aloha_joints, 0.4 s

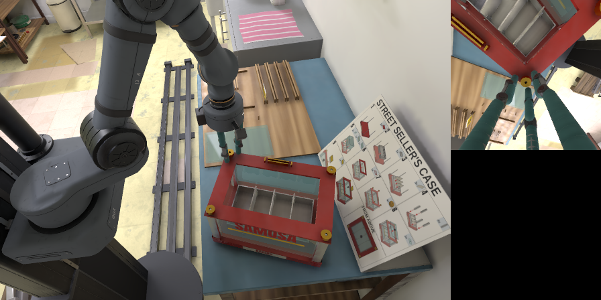R joints -24 -6 24 136 -7 24 -130, 430 195 203, 0 0 -100, -42 -91 1, 36. Torso joints 879. Base. Camera 441 -345 875, -3 63 -77, 99 -8 -10
[-0.420, -0.109, 0.418, 2.366, -0.114, 0.420, -2.274, 0.28, 0.879, 0.000, 0.000, 0.000]

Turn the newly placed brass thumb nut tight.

[-0.382, -0.164, 0.420, 2.361, -0.100, 0.425, -2.475, 0.00, 0.879, 0.000, 0.000, 0.000]
